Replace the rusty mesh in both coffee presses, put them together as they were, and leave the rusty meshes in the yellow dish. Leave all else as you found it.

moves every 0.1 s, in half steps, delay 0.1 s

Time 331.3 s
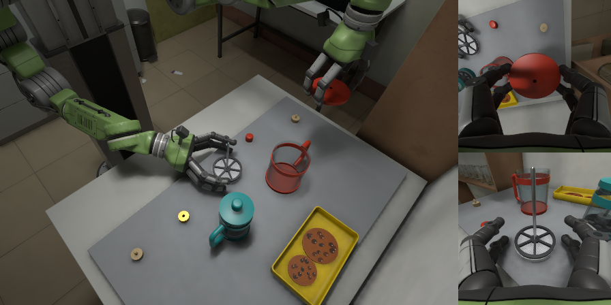C553 R499634340596524486486500401096t518444647i518556647m482555647r482444647e374623392 L556593365500600500586500550074t518546647i518456647m482454646r482545647e501556413

R482474504i500489500m500488500r500512500 Li502510499m502513499r502489499
R467476506500502500500t500506500i500489500m500488500r500512500 Li502510499m502513499r502489499
R450480509500506500500i500488500m500488500r500512500 Li502510499m502513499r502488499
R442482506499508499500t500504500i500488500m500488500r500512500 Li502509500m502512500r502488500
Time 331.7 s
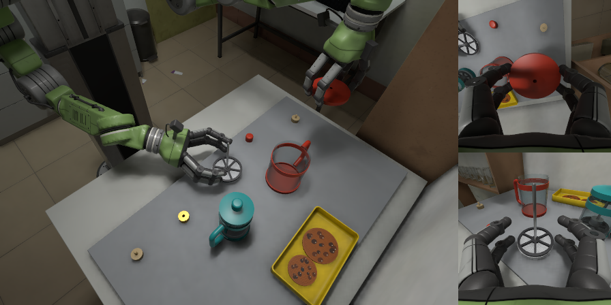C553 R494629341596524485484500401071t518456647i518542647m482541647r482459647e369621396 L556593365500600500586500550073t518546647i518456647m482455646r482546647e501556413

R448488489499514499500t500506500i500488500m500488500r500512500 Li502509500m502512500r502488500
R457494467500518500500t500509500i500495500m500495500r500505500 Li502509500m502512499r502488500
R464498448500522500500t500512500i500495500m500495500r500505500 Li502510499m502513499r502488499
R469500436500526500500t500505500i500498500m500498500r500502500 Li502510499m502513499r502488499
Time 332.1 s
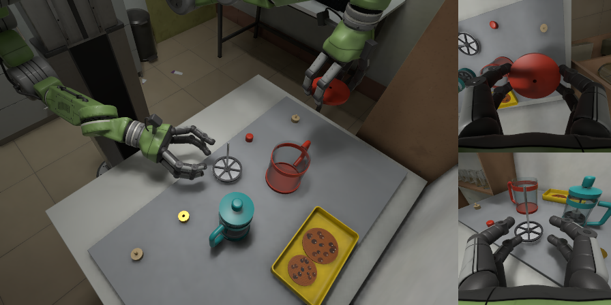C553 R484627338594524476475500403053t518462647i518531647m482530647r482470647e364620400 L556593365500600500586500550074t518546647i518456647m482454647r482545647e501556413

R469504430500528500500t500508498i500483496m500483496r500517496 Li502510499m502513499r502488499
R469504430500528500500t500503500i500497500m500498500r500502500 Li502509500m502513499r502488499
R469502430500528500500t500509498i500490498m500491498r500509498 Li502509500m502513499r502488499
R470502434499526499500t500501500i500506501m500507501r500494501 Li502509500m502513499r502488499
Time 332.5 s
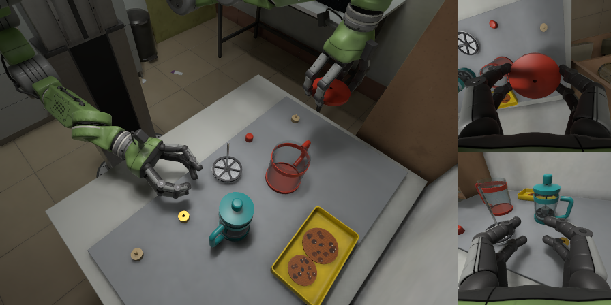C553 R477627323588524458457500410034t518472646i518521645m482520645r482479645e365619401 L556593365500600500586500550073t518546647i518456647m482454647r482545647e501556413

R477502450499520499500m500505501r500495501 Li502510499m502513499r502488499
R485500467500514500500t500498501i500506501 Li502510499m502513499r502488499
R492500483 Li502510499m502513499r502488499
R496500496500504500500 Li502509499m502513499r502488499
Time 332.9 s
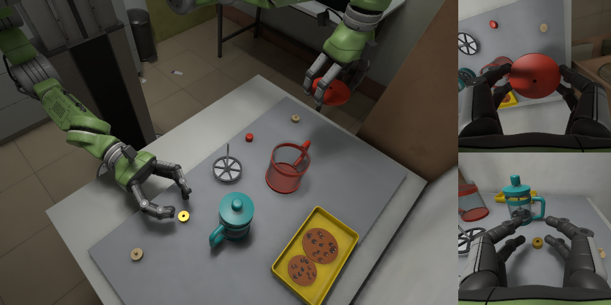C553 R472628311581524446444500417037t518473646i518526646m482526646r482474646e367618400 L556593365500600500586500550073t518546647i518456647m482454647r482545647e501556413

Li502509499m502512499r502488499
Li502509499m502512499r502488499
Rt500502500i500498500m500498500r500502500 Li502509500m502513499r502488499
R501508499t500505498i500493498m500492498r500508498 Li502509500m502513499r502488499
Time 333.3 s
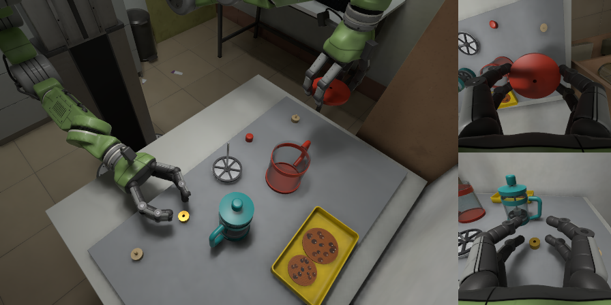C553 R472628310580524444443500418038t518473647i518527646m482526647r482473647e367618400 L556593365500600500586500550074t518546647i518456647m482454646r482545647e501556413

R506516497t500502500i500498500m500499500r500502500 Li502509500m502513499r502488499
R509524497t500506499i500491498m500491498r500509498 Li502510499m502513499r502489499
R509526497t500499501i500502501m500503501r500497501 Li502510499m502513499r502489499
R506522497 Li502510499m502513499r502488499
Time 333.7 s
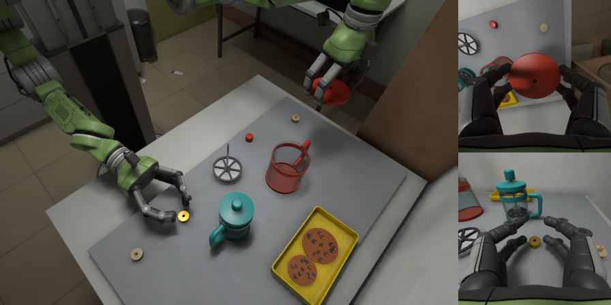C553 R473632309580524444443500418026t518478646i518521645m482520645r482480645e369620398 L556593365500600500586500550073t518546647i518456647m482454646r482545646e501556413

R503518497 Li502509500m502512499r502488500
R501508499 Li502509500m502512499r502488500
Rt500499500 Li502509500m502512499r502488500
Li503509499m502513499r502488499
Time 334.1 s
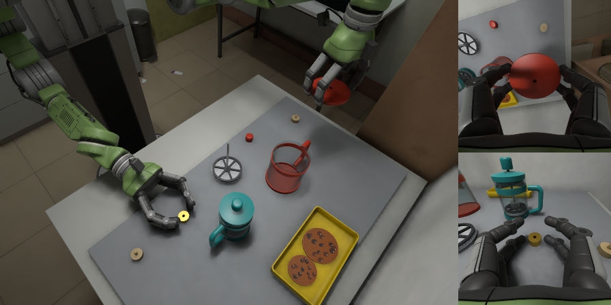C553 R474635308580524444443500418032t518476646i518524646m482525647r482476647e369621398 L556593365500600500586500550074t518546647i518456647m482454646r482545647e501556413

Li503509499m502513499r503488499
Rt500503500i500498500m500497500r500503500 Li503509499m502513499r503488499
R499500501t500508500i500492500m500492500r500508500 Li503509500m502513499r503488499
R500500500t500501500i500498500m500497500r500503500 Li503509500m502513499r503488499
Rt500503499i500494499m500494499r500506499 Li503509500m503513499r503488499
Rt500504500i500497500m500496500r500504500 Li503510499m503513499r503489499
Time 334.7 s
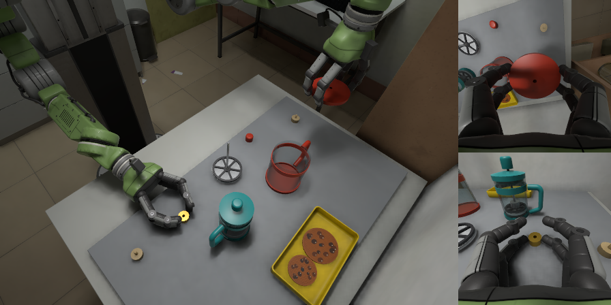C553 R474636308580524444443500418024t518480646i518520646m482520647r482480647e369621398 L556593365500600500586500550074t518546647i518456647m482454646r482545647e501556413

Rt500504500i500496500m500495500r500505500 Li503510499m503513499r503489499
Rt500504501i500496501m500501500r500499500 Li503510499m503513499r503488499
Rt500501500i500498500m500496499r500503499 Li503509500m503512500r503488500
Rt500501499i500497499m500494498r500506498 Li503509500m503512500r503488500
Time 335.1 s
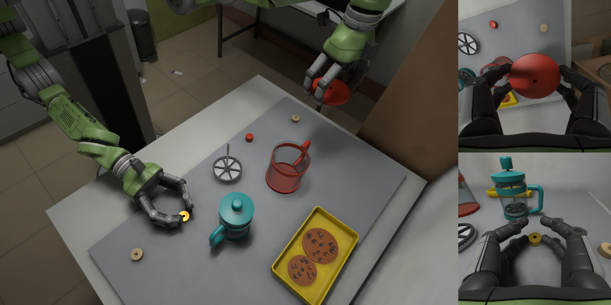C553 R475635308580524444443500418017t518484646i518516646m482519647r482482647e369621398 L556593365500600500586500550073t518546647i518456647m482455646r482546646e501556413

Rt500503499i500496498m500492498r500508498 Li503509500m503512500r503488500
Li503510499m503513499r503488499
Li503510499m503513499r503488499
Li503510499m503513499r503488499
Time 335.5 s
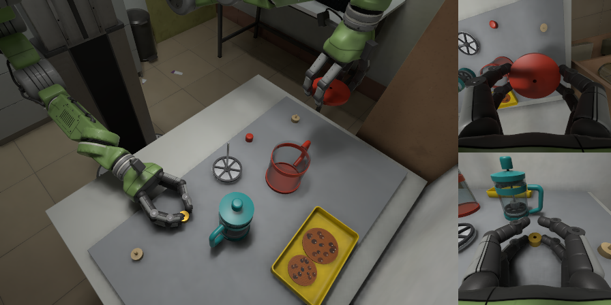C553 R475636308580524444443500418010t518486646i518512645m482518647r482482647e369621398 L556593365500600500586500550074t518546647i518456647m482454647r482545647e501556413

Rr500507498 Li503509499m503513499r503488499
Li503509499m503513499r503488499
R499498501 Li503509500m503513499r503488499
R499490501 Li503509500m503513499r503488499
R499478501 Li503509500m503513499r503488499
R500470503 Li503510499m503513499r503488499
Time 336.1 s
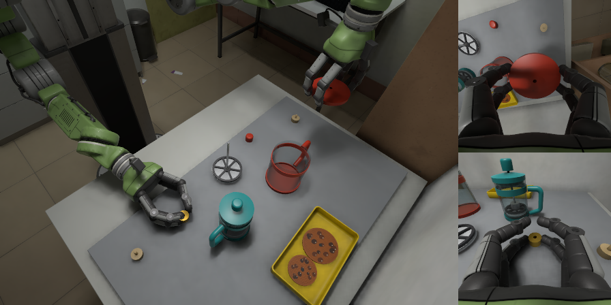C553 R475634308580524444443500418009t518487646i518512645m482518647r482483647e369620398 L556593365500600500586500550074t518546647i518456647m482454647r482545647e501556413

R501464504500498500500 Li503510499m503513499r503488499
R504458510499496501500 Li503510499m503513499r503488499
R508450514500496500500 Li503509500m503513499r503488500
R512440521500492500500 Li503509500m503512499r503488499
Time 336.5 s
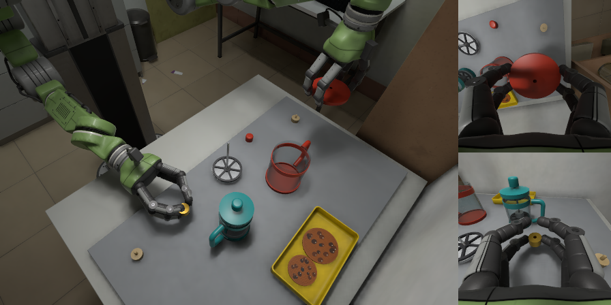C553 R476626310580524446444500417009t518487646i518512645m482518647r482483647e369618397 L556593365500600500586500550073t518546647i518456647m482455647r482545647e501556413

R515430530500490500500 Li503509500m503512499r503488499
R518426533500490500500 Li503509499m503513499r503488499
R519428534500488500500 Li503510499m503513499r503489499
R525436540500484500500 Li503510499m503513499r503489499
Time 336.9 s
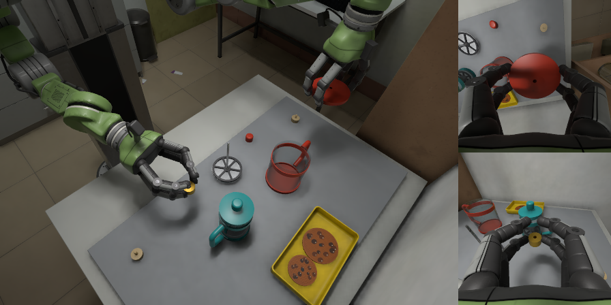C553 R480609317585524453451500413009t518487646i518512645m482518647r482483647e371614396 L556593365500600500586500550073t518546647i518456647m482454647r482545647e501556413

R532446547500480500500 Li503509499m503513499r503488499
R539462552500476500500 Li503509500m503512499r503488500
R544480557500472500500 Li503509500m503512499r503488500
R546490556499472499500 Li503509500m503512499r503488500
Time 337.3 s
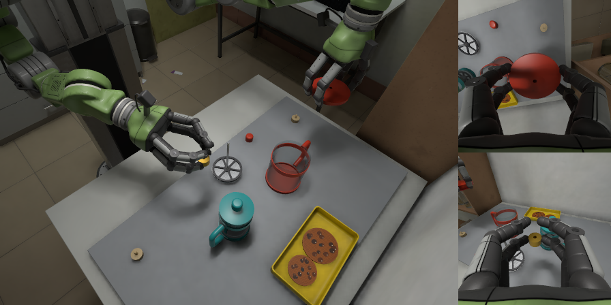C553 R488601327590525465464500407009t518487646i518512645m482518647r482483647e373612394 L556593365500600500586500550074t518546647i518456647m482454646r482546647e501556413

R543498553500474500500 Li503509499m503513499r503488499
R536500546501476499500 Li503510499m503513499r503488499
R529502539501480499500 Li503509499m503513499r503488499
R518510524500488500500 Li503509500m503513499r503488499
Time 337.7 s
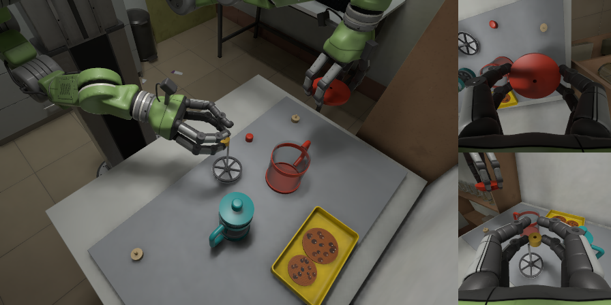C553 R497601338595524483482500402009t518487646i518512645m482518647r482483647e377612391 L556593365500600500586500550073t518546647i518456647m482454646r482545647e501556413

R505516511500494500500 Li503509500m503513499r503488499
R499512504 Li503509500m503513499r503488499
Li503510499m503513499r503488499
R499498501 Li503510499m503513499r503488499
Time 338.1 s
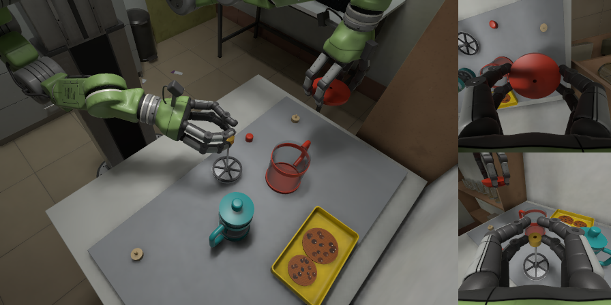C553 R499604340596524487486500401009t518487646i518512645m482518647r482483647e378613390 L556593365500600500586500550073t518546647i518456647m482454646r482545647e501556413

Li503510499m503513499r503488499
Li503509499m503513499r503488499
R499504501 Li503509500m503513500r503488500
R500510500 Li503509500m503513500r503488500
R497512500 Li503509500m503513499r503488499
R497510500 Li503510499m503513499r503488499
